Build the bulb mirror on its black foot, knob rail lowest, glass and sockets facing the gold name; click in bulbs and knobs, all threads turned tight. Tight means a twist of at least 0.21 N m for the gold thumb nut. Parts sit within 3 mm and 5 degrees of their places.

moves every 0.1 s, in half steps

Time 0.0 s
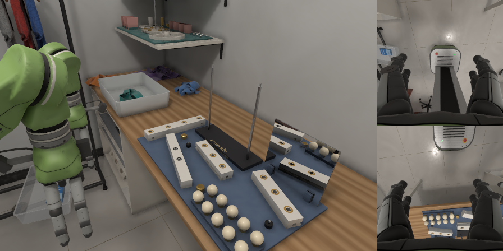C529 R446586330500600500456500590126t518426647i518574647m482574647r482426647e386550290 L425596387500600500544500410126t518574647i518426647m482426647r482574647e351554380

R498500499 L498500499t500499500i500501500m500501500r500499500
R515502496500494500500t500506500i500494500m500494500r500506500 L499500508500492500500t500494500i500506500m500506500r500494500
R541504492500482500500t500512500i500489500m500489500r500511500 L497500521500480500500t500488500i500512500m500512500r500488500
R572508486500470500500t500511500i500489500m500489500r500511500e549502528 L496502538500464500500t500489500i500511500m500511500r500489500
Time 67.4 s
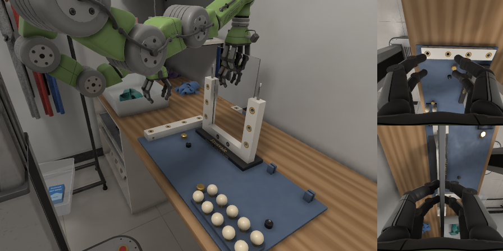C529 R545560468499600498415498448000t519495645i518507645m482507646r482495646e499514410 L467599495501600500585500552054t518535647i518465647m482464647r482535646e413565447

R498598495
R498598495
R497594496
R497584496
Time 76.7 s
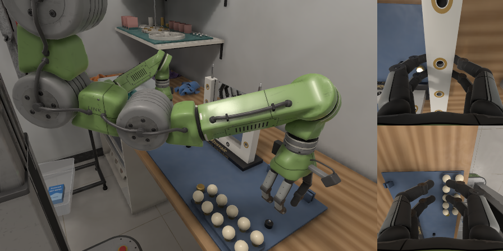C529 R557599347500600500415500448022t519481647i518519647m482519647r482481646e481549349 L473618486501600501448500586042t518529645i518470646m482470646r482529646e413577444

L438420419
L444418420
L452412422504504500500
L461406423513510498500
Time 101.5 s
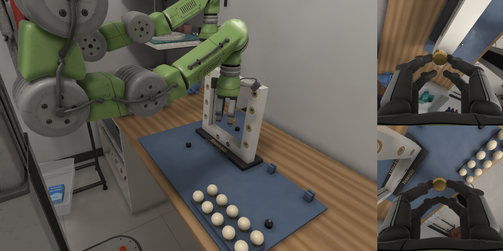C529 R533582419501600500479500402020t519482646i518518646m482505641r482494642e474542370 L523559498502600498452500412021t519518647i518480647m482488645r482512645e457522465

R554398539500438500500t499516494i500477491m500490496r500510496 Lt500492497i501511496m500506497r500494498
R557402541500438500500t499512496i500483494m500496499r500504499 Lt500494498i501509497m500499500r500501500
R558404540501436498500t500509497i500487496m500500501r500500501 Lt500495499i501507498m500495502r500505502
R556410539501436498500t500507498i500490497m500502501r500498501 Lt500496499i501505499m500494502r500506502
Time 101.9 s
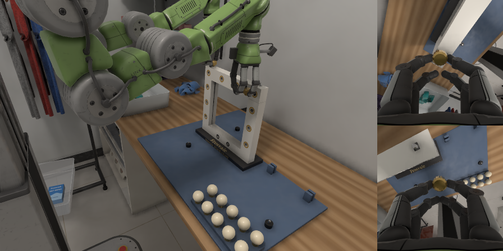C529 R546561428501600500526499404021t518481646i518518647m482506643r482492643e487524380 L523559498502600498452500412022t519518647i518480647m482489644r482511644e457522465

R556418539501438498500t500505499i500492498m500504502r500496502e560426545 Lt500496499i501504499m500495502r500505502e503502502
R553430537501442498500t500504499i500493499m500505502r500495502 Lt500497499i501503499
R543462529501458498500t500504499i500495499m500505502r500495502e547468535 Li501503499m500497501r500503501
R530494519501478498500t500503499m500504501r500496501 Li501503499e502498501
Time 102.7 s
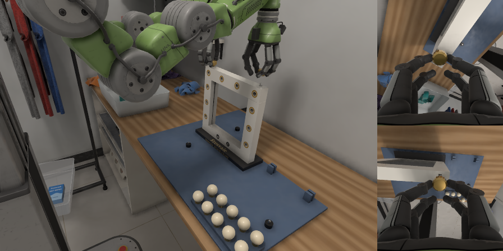C529 R558550436501600500560499420023t518480647i518519647m482514646r482484646e500511390 L523559498502600498452500412023t519518647i518479647m482484646r482517646e457522465

Rm500501500 Lt500495498i501506498m500503499r500498499
Rt500505498i500492498m500497499r500504499 Lt500493497i501510497m500507498r500493498
Rt500507498i500489497m500494498r500507498 Lt500490497i501514496m500510497r500490497
Rt500507498m500493498 Lt500489496i501516495m500510496r500490496
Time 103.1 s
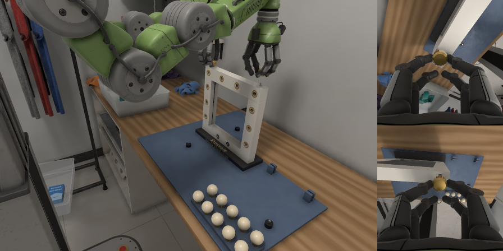C529 R558550436501600500560499420021t518481647i518519647m482510644r482488644e500511390 L523559498502600498452500412021t519518647i518481646m482491644r482509643e457522465

Ri500490497m500497499r500503499 Lt500490497i501513496m500505498r500495498
Rt500505499i500492498m500501501r500499501 Lt500492497i501510497m500498500r500502501
R497498498500498500500i500494498m500503501r500497501 Lt500494498i501507498m500495502r500505502
R497498496t500504498i500495498m500504501r500496501 Lt500495499i501506499m500494503r500506503
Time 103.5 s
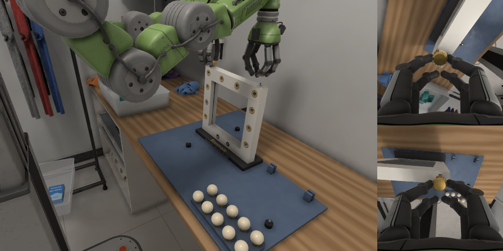C529 R558550436501600500561499421022t518481647i518519647m482510645r482488645e500511390 L523559498502600498452500412022t519518647i518480646m482490644r482510644e457522465

R497498496500500500500t500503499i500496499m500504501r500496501 Lt500496499i501504499m500495502r500505502
Rr500497501 Li501504499m500496501r500504501
Rt500502499m500502501 Lt500497499i501503499m500497501r500503501
Ri500496499m500502501r500498501 Li501503499
R498506499 Li501503499m500498500r500502500
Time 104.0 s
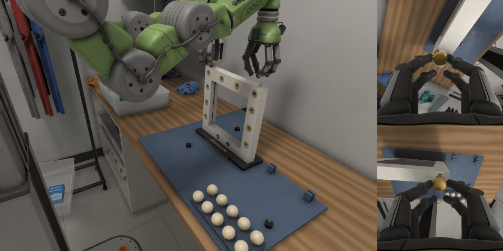C529 R558550436501600500561499420023t518480647i518519647m482514646r482485646e500511389 L523559498502600498452500412023t519519647i518480647m482485646r482515646e457522465

R500518500r500499500 Li501503499m500498500r500502500
R500524500t500505499i500493498m500497499r500503499 Lt500498499
R498522499t500506498i500491497m500495498r500504498 Lt500497499i501504499m500500501r500500501
R497514498t500506498m500495498r500505498 Lt500494498i501508498m500504499r500496499
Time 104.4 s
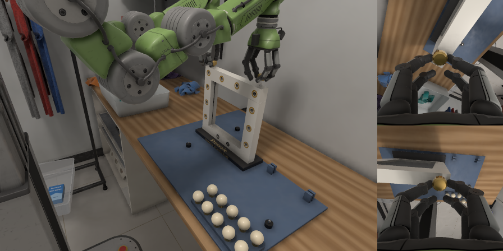C529 R559555436501600500561499420022t518481647i518519647m482512645r482486645e500514390 L523559498502600498452500412023t519519647i518480647m482484646r482517646e457522465

R497506496t500505499i499492498m500499500r500502500 Lt500490497i501512497m500509497r500491497
Rt500504499i499494498m500502501r500499501 Lt500491497i501511497
R498498499t500503499i499495498m500503501r500497501 Lt500493498i501508498m500502499r500498499
Ri499495499r500497501 Lt500495498i501506498m500497501r500503501
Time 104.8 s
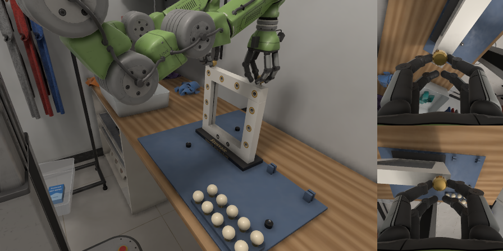C529 R559556436501600500561499420022t518481647i518519647m482512645r482487645e500515389 L523559498502600498452500412021t519518647i518480647m482491644r482509643e457522465

Rt500503499i499496499m500502501 Lt500496499i501505499m500495502r500505502
R497500498t500502499i499496499r500498500 Lt500497499i501504499m500495502r500505502
R497506498i499496499m500502500r500498500 Li501503499m500496501r500504501
R499510497i499496499 Li501503499r500503501
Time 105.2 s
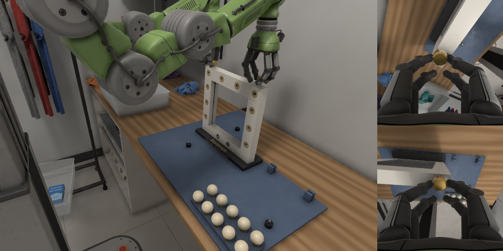C529 R559556436501600500561499420023t518480647i518519647m482514646r482484646e500516389 L523559498502600498452500412022t519519647i518480647m482486646r482515645e457522465

R499510497t500503499i499495498m500500499r500501500 Lt500497499i501503499m500498500
R497510498t500507498i499490497m500494498r500506498 Li501503499
R497508498t500511497i499485495m500489496r500511496 Li501503499
Rt500513496i499482493m500487495r500513495 Lt500496499i501504499m500501500r500499500
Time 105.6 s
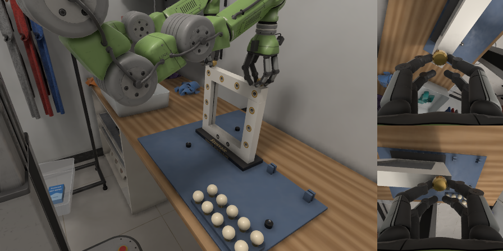C529 R559558436501600500560499420021t518481646i518519647m482509644r482489644e500517389 L523559498502600498452500412023t519519647i518480647m482484646r482516646e457522465

Rt500510497i499485495m500494498r500506498 Lt500495498i501506498m500503499r500497499
Rt500507498i499489497m500501501r500499501 Lt500494498i501507498
Rt500505498i499491497m500504501r500496501 Lt500495499i501506499
R496500503500526500500t500512495i499481493m500494497r500506497 L501500503500526500500t499486495i501520493m500514495r500486494
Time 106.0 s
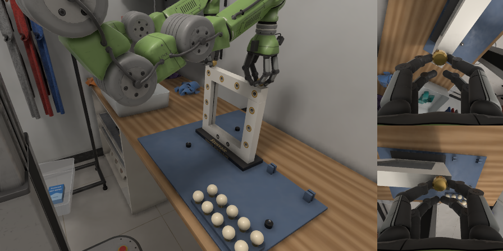C529 R559558436501600500559499419021t518481647i518518647m482508643r482491643e500517389 L523559498502600498450500413022t519518647i518480647m482487645r482513645e457522465

R494502510500572500500t500522490i499468484m500480489r500520489 L505500507500574500500t499472486i501539479m500532482r500468481
R493502517500606500500t500532482i499455471m500468478r500532478 L510500510500606500500t500461474i501552461m500542466r500458466e513466510
R496500519502616501500t501535479i499452466m500466474r500534474e509502517 L515498511500616500500t500465478i501549466m500533474r500467475e509478505
R502500517502618501500t501534480i499452466m500467475r500533475 L518498505501618498500t500469482i501545472m500529480r500472481e518472508
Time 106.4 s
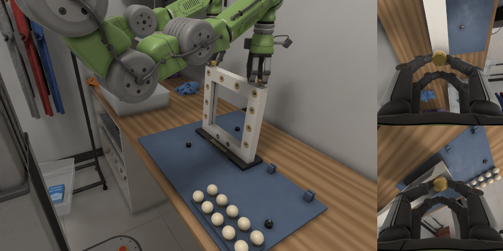C529 R558559439501600500486500401019t519483645i518518646m482504641r482494642e501519392 L526559501501600497404500472019t518515646i518481646m482495641r482505641e459517466

R506500517500618500500t500533481i499452467m500468476r500533476e512506511 L519498499500618500500t500471484i501544474m500527483r500474483e522474506
R510500515500618500500i499452467e516490516 L519498495500616500500t500472484i501543474m500526483e525486505
R515498511502618501500e516482512 L517498491500616500500t500473485i501542475m500525483r500475484e524494502
R517498507503618499500t501532482i499452468m500469477r500532477e517490510 L515498486500618500500i501541476m500524484r500476485e518494496
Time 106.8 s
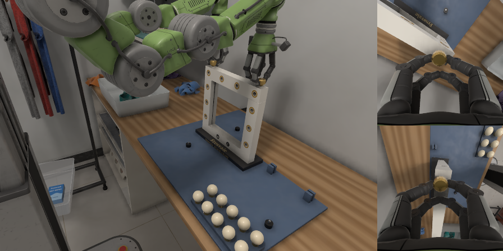C529 R560559443500600499415499448019t518484645i518519646m482504642r482494642e503518395 L530559500498600498417500556019t518515646i518480646m482495641r482505641e463513467

R519498504501618498500t501531483i499453469r500532478e516496509 L513498482502618501500e514496492
R519498499501616498500e520502509 L507498479502618501500t501474486i501541477m500524485
R519498495501616498500t500530483i499454470m500470478r500531478e520504505 L504498477500618500500
R518498489501618498500e518506501 L499498474500616500500i501540477r500477486
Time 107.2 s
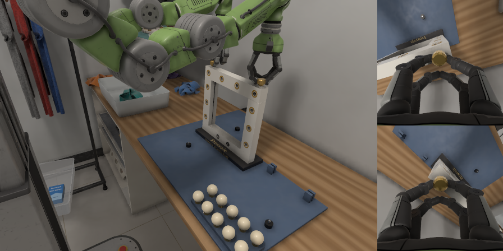C529 R564559443499600500405500532019t519484645i518518646m482504642r482494642e506517396 L533559497498600500491499600019t518516646i518481646m482495642r482505641e464510465

R516498484501618498500t499530484i499454471m500471479r500530479 L493498475500616500500i501540477
R514498480501616498500i499454471 L488498477502618501500i501540477r500476485
R510498478501616498500i499454471 L484498480502618501500t500472485i501541476m500525484r500475484
R507498476501618498500t500530484i499454471e504488489 L480498482502616501500e497564494
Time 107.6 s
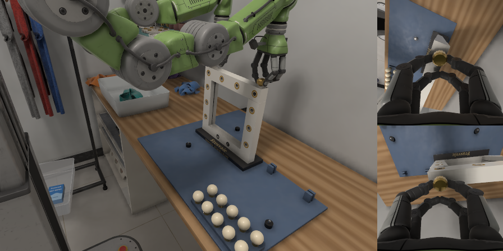C529 R567559440500600501464499593019t518484645i518518646m482504642r482494642e509521395 L531559492499600503571499571019t518517646i518481646m482495641r482505641e461508461

R502498476500618500500e496480486 L476498486500616500500t500471484i501541475m500526483r500474483e494564494
R498498476500618500500 L475498491500616500500e484524496
R495498476498618499500t500529484i499455471m500471480r500529480 L473500494502616501500e481508496
R489498478498616499500i499456472m500472480e504512500 L472498500502616501500t501470483i501542474m500527481e484508500
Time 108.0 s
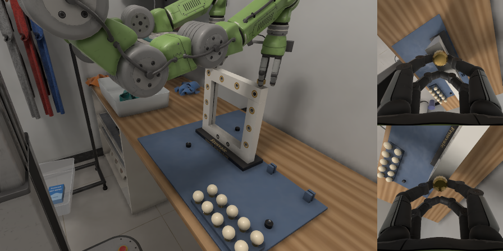C529 R567559436500600501549499587019t518483646i518518646m482504642r482494642e508521392 L527559491502600503600499491019t518517646i518482646m482495641r482505641e458517459

R485498482500616500500 L474498506501616503500t501469483r500473482e486506504
R483500486501618498500i499455471e499512497 L476498510502616501500t500467481i501543473m500529480r500472480e487502507
R479498488500618500500 L479498513500616500500r500471480e490502510
R479498493500618500500t500531483i499455470m500471479r500530479 L483498518500616500500e493496512
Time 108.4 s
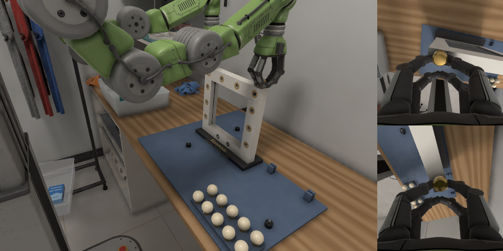C529 R563559434501600501598499518019t518483646i518518646m482504642r482494642e505524391 L524559493503600501557499418019t518517646i518482646m482495641r482505641e454518460

R479500497500618500500 L487498518500616500500
R482498499500592500500 L489498515502590501500e500490512
R491498500500546500500t500530484i499455471 L493498508502544501500
L496498503500512500500t500468482i501543473m500528480r500472481
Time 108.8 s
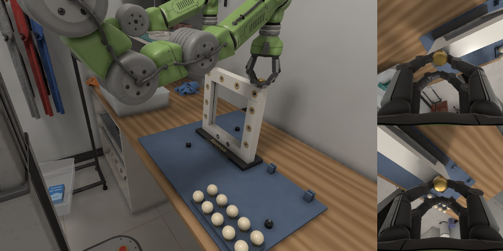C529 R561559434501600500594499466019t518483646i518518646m482504642r482494642e503525390 L522559495503600500507500400019t518517646i518482646m482495641r482505641e453516461

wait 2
Rt500516494i499474489m500484492r500516492 Lt500483493i500524490m500515492r500485492
Rt500501500i500499500m500499500r500501500 Lt500499500i500501500m500501500r500499500
Rt500499500i500501500m500501500r500499500 Lt500501500i500499500m500499500r500501500
Rt500499499i500501499m500501499r500499499 Lt500501500i500499500m500499500r500501500
Rt500499499i500501499m500501499r500499499 Lt500501499i500499499m500499499r500501499
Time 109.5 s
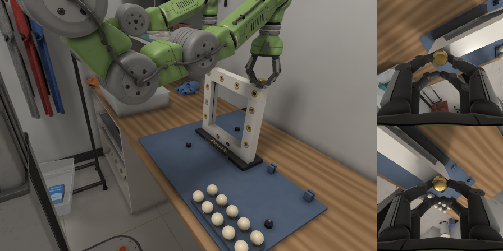C529 R561559434501600500594499466024t518480646i518520646m482506642r482492643e503525390 L522559495503600500507499400024t518520647i518480646m482493642r482507642e453516462

R497500498t500498500i500502500m500502500r500498500 Lt500501500i500498500m500498500r500502500
Rt500493500i500507500m500513502r500489502 Lt500506500i500494500m500488502r500512502
Ri500505500m500515503r500487503 Lt500507500m500486504r500514504
Rt500497500m500514503r500488503 Lt500505500i500497500m500487503r500513503
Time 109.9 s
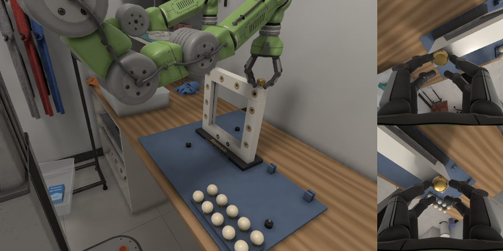C529 R561559434501600500594499466036t518474646i518525646m482518644r482481645e503525390 L522559495503600500508500400035t518526646i518475646m482482645r482519645e453516462

Rm500509502r500492502 Lt500501500m500492502r500508502
R502498497500474500500 L499498493500474500500t500499500m500495501r500505501
R510498494500426500500m500503501r500497501 L502498485500426500500r500503501
R516496495500392500500 L505498482500392500500t500499500
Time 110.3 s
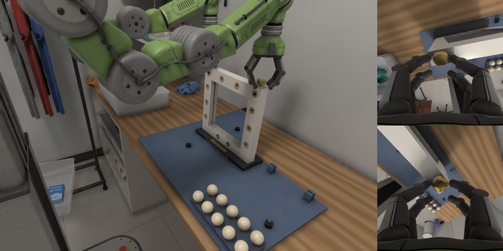C529 R563559434501600500600499502035t518474646i518526646m482525646r482475646e503524390 L523559494503600501542499409035t518526647i518475646m482475646r482525646e454518461

R516496500500382500500 L508498482500382500500
R516498504498382499500 L513496485500382500500
R514496508498382499500e508488507 L516496488500382500500e523498499
R511496513500382500500e508498507 L516498493500382500500e522488501
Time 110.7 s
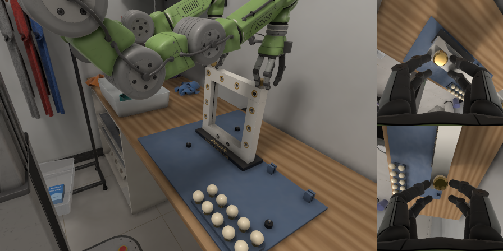C529 R566559435501600500562500579035t518474646i518526646m482525646r482475647e506519391 L526559491501600503597500475035t518526647i518475646m482475646r482525646e457520460

R507498516500382500500 L514498499498382499500e522492506
R502496517500382500500e509484509 L515496502498380499500e525492509
R499494518500382500500 L515496506500380500500e524490511
R495498518498380499500e505484507 L511498509500382500500e521492512
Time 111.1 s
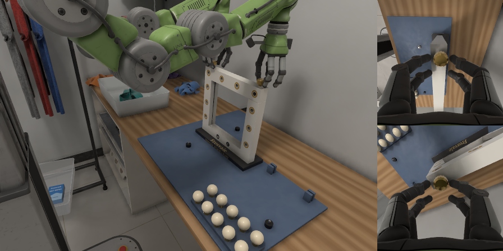C529 R568558439500600500478500598035t518474646i518526646m482525646r482475647e507515393 L530559492499600502580500560035t518526647i518475646m482475646r482525646e462518461

R491496516501382498500e499480511 L509496512499382497500
R486498513500382500500e500492509 L506498515499382497500e516498516
R482496511500382500500e497496510 L502496517501380498500e513488514
R479498509500382500500e494502506 L497496517500380500500e510492515
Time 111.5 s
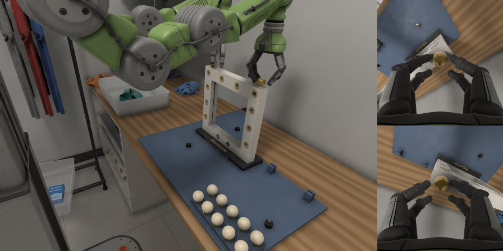C529 R565558442500600500410500545035t518474646i518526646m482525646r482475647e506513395 L532559496499600501503499600035t518526647i518475646m482475646r482525646e464517464

R479498504500380500500e491502504 L493498517499382497500e507502516
R479498500499382497500e492504502 L489498515501382498500e501502514
R478496494501382498500e489504499 L486496513501382498500
R478498490500380500500 L482496511501380498500
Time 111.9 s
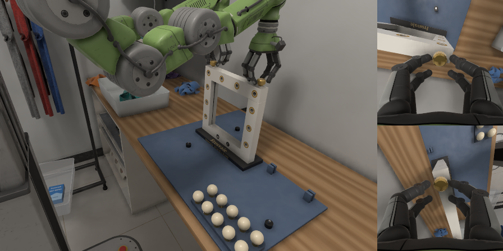C529 R561558443500600500409501459035t518474646i518526646m482525646r482475647e503514394 L530558499500600500425500566035t518526647i518475646m482475646r482525646e464519466

R482498487498382499500 L482498508500382500500
R486496485498382499500 L482496504498382499500
R486498483499382502500 L478498499500382500500
R490498481499382502500e502524497 L477498496500382500500e479482493
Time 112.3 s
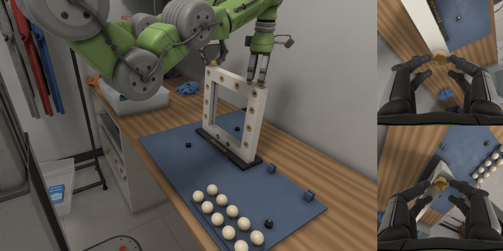C529 R559558440500600500475500403035t518474646i518526646m482525646r482475647e500510391 L526558500500600500401500483035t518526647i518475646m482475646r482525646e462523467

R496498479500380500500 L479498493500382500500
R500498479500380500500 L484498488501380498500
R505498480500380500500 L486498485500380500500
R504498484500408500500t500504501i500495500m500495500r500506500e510522499 L489498487500408500500t500495500i500505500m500505500r500495500e489478491
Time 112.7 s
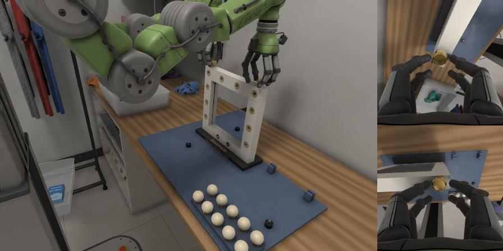C529 R559557436500600500558500418035t518474646i518526646m482525646r482475647e499511389 L523558498501600500449500414034t518525647i518475646m482475646r482525646e459524465

R502498492500456500500t500510500i500489500m500490500r500510500e513534505 L493498492500456500500t500489500i500510500m500510500r500490500
Rt500504499i500493498m500493498r500507498e509514505 L497498496500488500500t500490497i500514496m500514496r500485496
Rt500517493i500476489m500475489r500525489 Lt500477489i500534483m500533483r500466483
Rt500531483i500459474m500460474r500540474 Lt500465478i500549465m500544467r500455467
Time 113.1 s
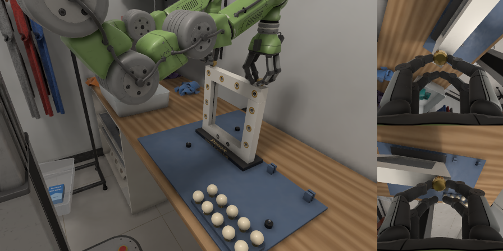C529 R560558435500600500566500425021t518480646i518517645m482506641r482494641e500515389 L523558498500600500459500409020t518518645i518482645m482495640r482505640e457520464

Rt500539475i500450462m500456465r500544464 Lt500462475i500551461m500538469r500463469
R495496502501526498500m500464472r500536471 L497496501500526500500t500461474i500552460m500538470r500463470
R492494507501572498500t500539475i500450462m500463471r500537470 L503496506500570500500m500537471
R491494511501604498500 L507494508501600498500
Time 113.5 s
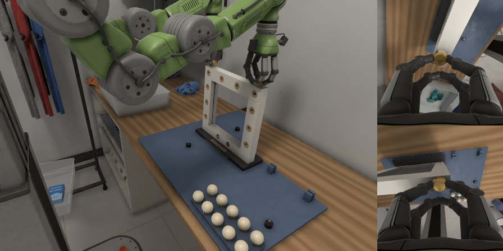C529 R559558437500600500536500407019t518482645i518517644m482504640r482495640e500517390 L524558499500600500431500428019t518517645i518482645m482496640r482505640e458519465

R494494515500616500500e509508517 L509494508501610498500t501462475e506488506
R498494515500618500500e510498515 L511496504500610500500e514472508
R503494515501618498500e514496517 L513496501500612500500e518474508
R507494513501618498500e513496514 L514496496500612500500e519490506
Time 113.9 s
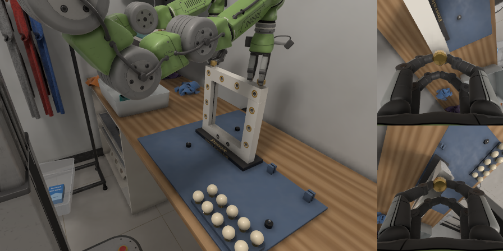C529 R559558441500600499452499412019t518483645i518517645m482504640r482495640e502518393 L527558501500600501400500502018t519516645i518481645m482496640r482505640e460515465

R509494509501618498500e515494513 L514494492500610500500e519494504
R513494510501618498500e516492512 L513496489500610500500e517492503
R515494506502616497500t501537476i500449460e516492509 L509496484500612500500e513492498
R516494500502616497500e517494507 L505496482500612500500e511490497
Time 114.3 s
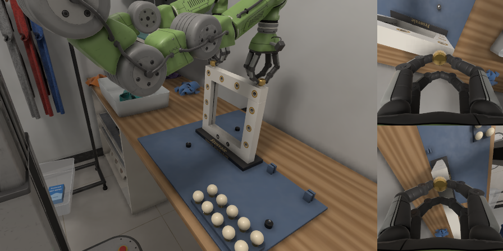C529 R562558443500600500402500481019t519483645i518518645m482504640r482495640e504517395 L531558499501600500434500575018t519516645i518481645m482496640r482505640e462514465

R516494495501618498500e519498506 L505496480501612503500
R516494493501618498500 L500496479501612503500
R516494488501616498500e518500501 L496496479500612500500e505508496
R513494485501616498500e514494499 L491496479500612500500
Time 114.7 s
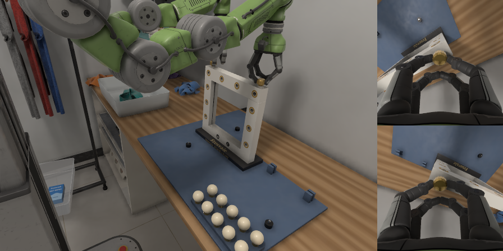C529 R565558442499600501423499563019t519483645i518518645m482504640r482495640e507518395 L532558495501600500511500599018t519516645i518482645m482496640r482505640e462512464

R510494483499618497500e512494495 L488496480502610501500e501510494
R506494481499618497500e508496493 L485496482502610501500e498514495
R503494479498618499500e506496494 L481496485502612501500e494512494
R501494478500618500500e506498494 L479496488502610501500e493504496
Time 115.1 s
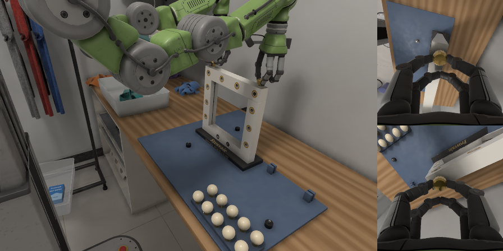C529 R567558439500600500500500600019t519483645i518517645m482504640r482495640e507518394 L531558492501600500581499558018t519517645i518482645m482496640r482505640e461515462

R497494477500618500500e502498492 L477496492502610501500e494508499
R491494479500618500500e499498493 L477496496502612501500e494508499
R487494481498618499500 L475496500502610501500e491504500
R486494485500618500500 L476496505502610501500t499462475i501552459m500537470e490500501
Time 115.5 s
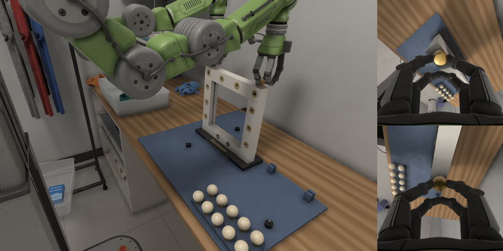C529 R565558435501600500577499564019t519483645i518517645m482504640r482495640e506519391 L527559491500600500598500479018t519517645i518482645m482496640r482505640e458516460

R484494488500616500500e504510500 L477496508500610500500e491502504
R482494492500618500500e500498500 L480496512500610500500e493502505
R481494494500618500500e492496498 L483496514501610498500e498502508
R484494496500592500500e497502501 L487496511501586498500i501552459
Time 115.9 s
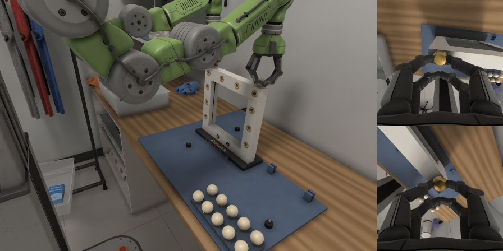C529 R562558434501600500599499484019t519483645i518517645m482504640r482495640e503522390 L524559493500600500553500415018t519517645i518482645m482496640r482505640e456516461

R492494498500546500500e503502502 L492496507501542498500i501552459
Re506498501 Li501552459
L496496500502500501500i501552459
Li501552459
